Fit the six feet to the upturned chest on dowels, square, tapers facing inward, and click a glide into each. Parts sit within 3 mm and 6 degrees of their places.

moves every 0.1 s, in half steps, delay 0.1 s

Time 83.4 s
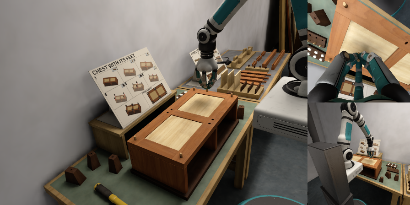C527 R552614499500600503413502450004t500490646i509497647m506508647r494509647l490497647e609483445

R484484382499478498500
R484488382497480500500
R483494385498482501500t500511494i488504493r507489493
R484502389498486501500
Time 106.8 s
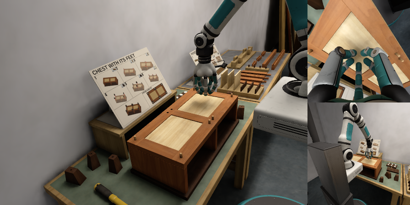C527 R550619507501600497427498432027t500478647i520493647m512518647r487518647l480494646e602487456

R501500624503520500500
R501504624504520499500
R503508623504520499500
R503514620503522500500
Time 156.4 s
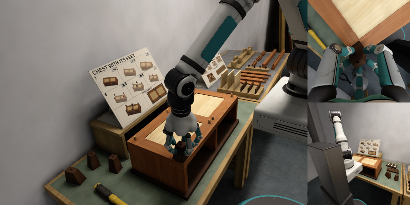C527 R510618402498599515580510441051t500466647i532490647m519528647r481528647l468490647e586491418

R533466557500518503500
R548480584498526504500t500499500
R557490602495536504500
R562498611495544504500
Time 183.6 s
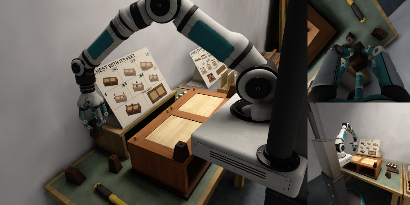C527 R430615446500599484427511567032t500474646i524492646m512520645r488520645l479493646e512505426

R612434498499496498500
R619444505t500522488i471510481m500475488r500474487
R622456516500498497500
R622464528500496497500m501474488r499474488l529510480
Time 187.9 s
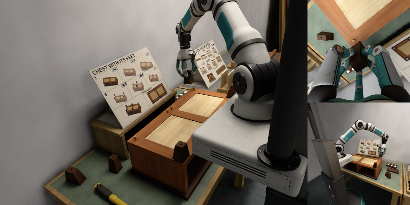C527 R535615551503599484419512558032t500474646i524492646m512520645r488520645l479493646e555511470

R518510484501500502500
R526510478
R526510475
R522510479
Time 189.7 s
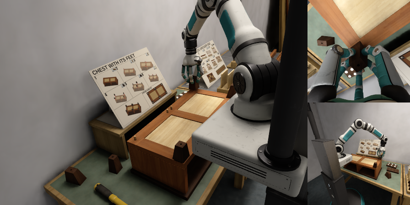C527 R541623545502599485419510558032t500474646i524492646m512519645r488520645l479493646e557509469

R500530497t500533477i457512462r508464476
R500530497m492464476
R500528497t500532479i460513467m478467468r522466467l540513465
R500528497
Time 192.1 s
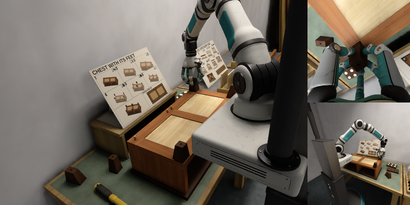C527 R541624545502599485419510558042t500469645i529491645m514525645r488525645l472492646e557509469

R499462496t500496501i505498501m507504501r491504501l493497500
R496450491500502500500t500495501i506498501m506505501r493504501l494498500
R480452477502506499500r495504501
R461460455500510497500
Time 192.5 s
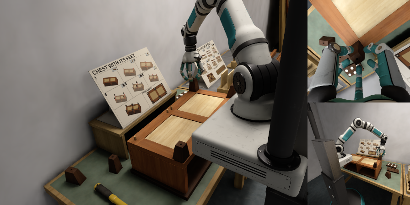C527 R539615543502599485420510560054t500465646i534489646m520529646r480528646l467489646e557505465

R440470430502514496500m502501500
R426480413502520496500
R424486402502524496500
R424492400504528495500
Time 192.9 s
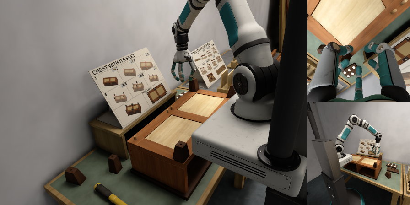C527 R524611526503599487430512571056t500464647i535489647m522530646r479529647l466489646e553496452

R426496398505530496500
R426498398505530496500
R426498398505532496500
R427500397505536496500
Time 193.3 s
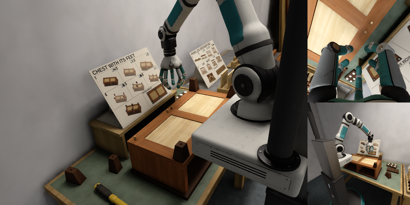C527 R505610500504600491452510587057t500464647i535489647m522530646r479529647l466489646e549489438

R428502399503536498500
R427502400503536498500
R424502402505538496500
R422502404505538496500
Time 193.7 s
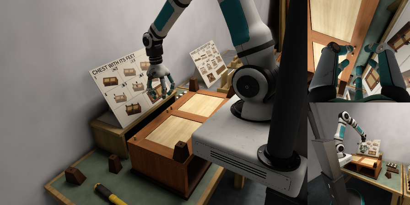C527 R488611478506600494479507597057t500464647i535489647m522530646r479529647l466489646e546487429

R419504406505538496500
R417506410506538498500
R414512412504536499500
R410518418504534499500
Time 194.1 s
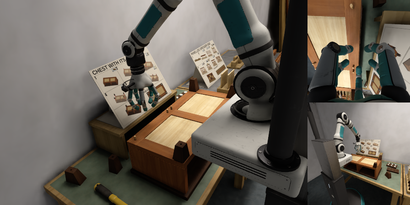C527 R469614458507600497506503600057t500464647i535489647m522530646r479529647l466489646e538488423

R408526424504534499500
R404534430504532499500
R406544438506530501500
R410558448504528502500
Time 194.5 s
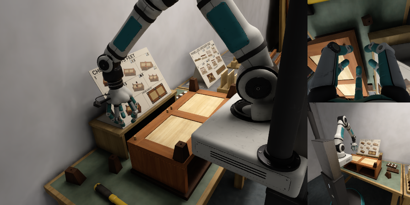C527 R451621445508600500527498596057t500464647i535489647m522530646r479529647l466489646e523496420

R420572458504526502500
R434586469503522500500
R456588481501516502500
R476580491501510502500
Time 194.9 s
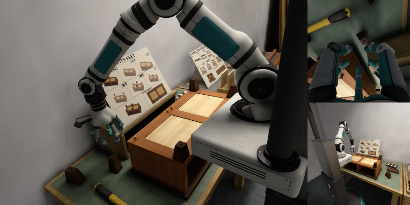C527 R436639437509600501542496590057t500464647i535489647m522530646r479529647l466489646e506509419

R490566497501506502500
R497552500
R501536502
R501522502
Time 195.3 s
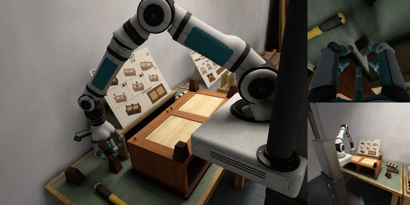C527 R434651437508600501545495589057t500464647i535489647m522530646r479529647l466489646e500517420

R503512500
R503504500
hold
hold
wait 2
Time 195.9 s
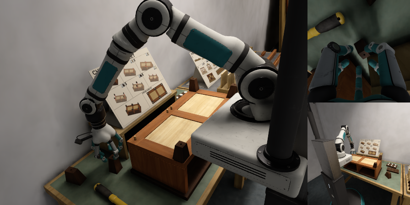C527 R434653437508600501545495589057t500464647i535489647m522530646r479529647l466489646e499518420

R504498502
hold
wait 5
R503514508
R506532515500502500500
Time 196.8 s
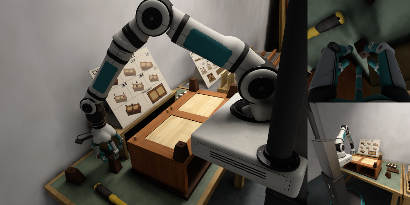C527 R434654437508600501545495589057t500464647i535489647m522530646r479529647l466489646e499518421

R506542518
R506542518
R505538514
R503532508t500502500i498500500m499499500r501498500l501500500
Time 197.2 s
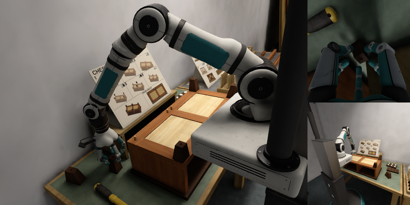C527 R435663441508600501546495589057t500464647i535489647m522530646r479529647l466489646e496524424

R502522503t500505500i495501500m497497500r502496500l504501500
R503512500r503496500
Rt500505500i495502500m498497500r503496500l504501500
R502500499t500505500i495502500m498496500r503496500l504501500
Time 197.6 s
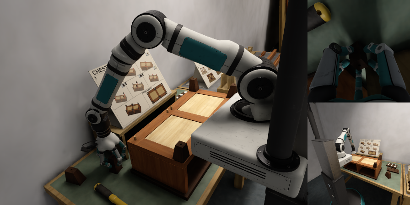C527 R435667441508600501546495589048t500469647i530490647m519527646r482526647l469490646e494527424

Rt500505500i495502500m498496500r503496500l504501500
Rt500505500i495502500m498496500r503496500l504501500
Rt500501500i495502500m497497500r503496500l504501500
Ri495502500m497497500r500499500l504501500
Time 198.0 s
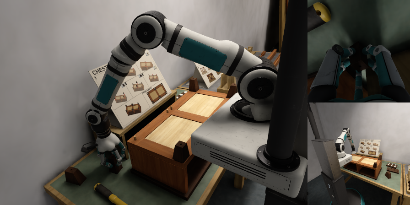C527 R435667441508600501545495589040t500473647i525492647m517523647r484523647l473491646e494527424

Rt500499499i499500499m500501500l504501500
R503498500i500500499r499500499l502501500
Rt500509496i488504494m494490495r508488494l510504495
Rt500517493i477507488m487481489r514480488l520507489
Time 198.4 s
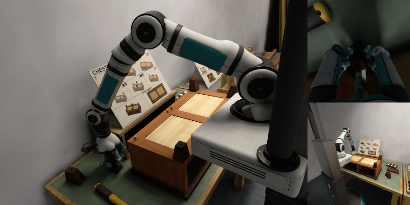C527 R435667441508600501546495589039t500473646i525492647m516523646r484522647l476492647e494527424

R503496500t500517492i476508487m486480488r515479487l521507488
R503490500t500515493i478507488m490484490r511482489l519506489
R503482500t500515493m493484492r509483491
R502470496i479506489m494485493r508483491
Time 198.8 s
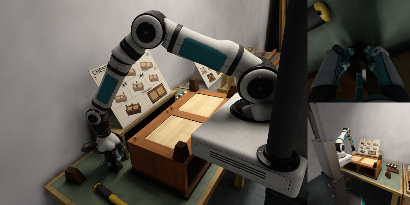C527 R435666441508600501546495589033t500474646i523493646m512521645r488520645l477492646e495526424

R501462492m495484493
R500460490t500517492i477506487m494483491r508481489l520506488
R500464487t500519491i474507485m492480489r509478488l523507487
R500464487t500521489i472508482m491478487r511476485l525508484
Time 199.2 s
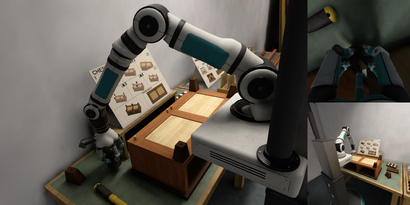C527 R435659440508600501545495589033t500474646i523493646m512521645r488520645l477492645e498521422

R500466487t500522488i471509481m490477486r511475484l526508483
R500478493m491477487l526508484
R503492498r510475485
hold
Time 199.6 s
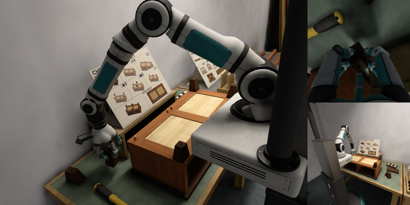C527 R434654437508600501546495589032t500474646i523493646m512520645r488520645l477492645e499518421

hold
R503484500500494500500
R503466498498484501500i470508481m493477487r509475485
R511442492498464501500
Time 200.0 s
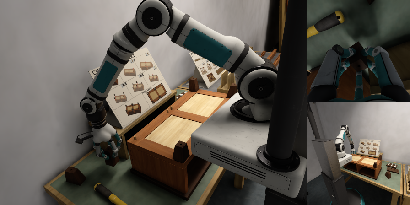C527 R435650437508600501540496591032t500474646i523493646m512520645r488519645l477492645e501516420

R518424487497448500500
R521420482497438500500m494477488r508475486
R524426482497432500500
R526430485496430498500
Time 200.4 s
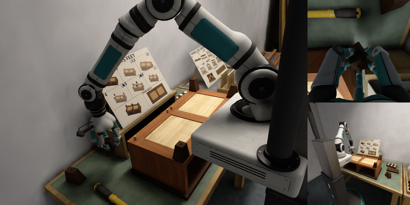C527 R439632433507600503489498599032t500474646i523492646m512520645r488519645l477492645e510505417

R529432488496432498500r507475486l527508484
R530434493497432500500
R533432497496432498500
R536426505498432497500m495477488r506474486l527508483
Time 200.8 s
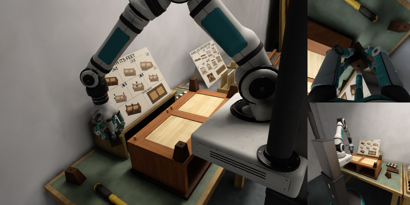C527 R445620432506600504446500584032t500474646i523492646m512520645r488519645l477492646e521495414

R538424514498436497500
R537436522499450498500t500523487m496477489
R535456526499468498500
R524486522499484498500
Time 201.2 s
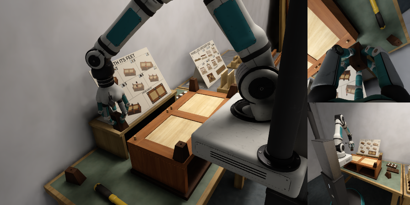C527 R452606436505600505419502558032t500474646i523492646m512520645r487519645l477492646e533489414

R515512516
R508522507i470509480m497477489r505474486l527509483
R504518502
R503512500
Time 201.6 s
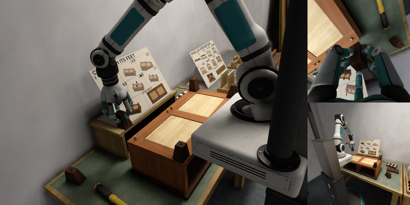C527 R454610438506600505418502557032t500474646i523492646m512520645r487519645l477492646e532489415

R503506500t500521489i473508483m500480492r502477489l524508486
R504502499t500517491i477506487m503484494r500482492l519506489
hold
Rt500518490m503484494
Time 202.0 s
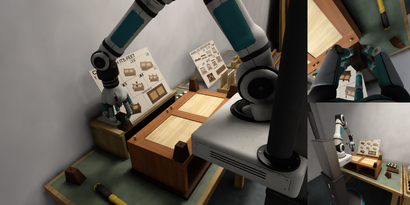C527 R454611438506600505418502557033t500473646i523492646m513520645r487519646l477492646e531490415

Rt500520490r500481493
hold
hold
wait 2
R509504498
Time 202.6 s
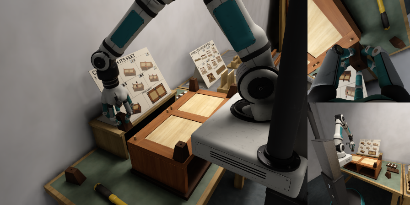C527 R454611438506600505418502557033t500473646i523492646m513520645r487519646l477492646e531490415

R515512496
R522516493t500520489m502484495r500481492l520505489
R528516491501502502500
R531516491
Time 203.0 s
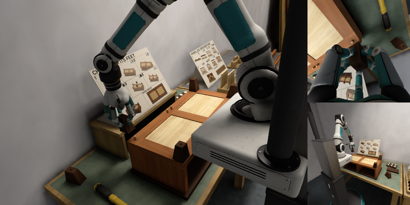C527 R458615437505600505418502557033t500473646i523492646m513520645r487520646l477492646e532489414

R527514492
R518514494
R510516497
R507514500
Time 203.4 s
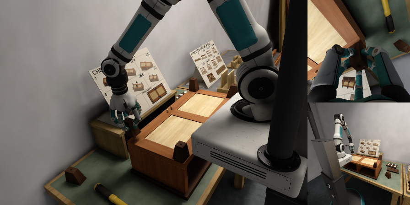C527 R462619435505600505418501557033t500474646i523492646m513520646r487520646l477492646e533489414

R504508499
R503506500
R503506500
R503506500
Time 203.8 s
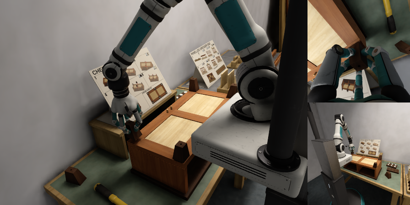C527 R462621436505600505418501557033t500474646i523492646m513520646r487520646l477492646e532489414

R503506500i476505486
R503504500t500521488i475505485m502483493r501480491l521505488
Rt500521489l521505489
Rt500522488i472506483m500481492r503478489l524506486
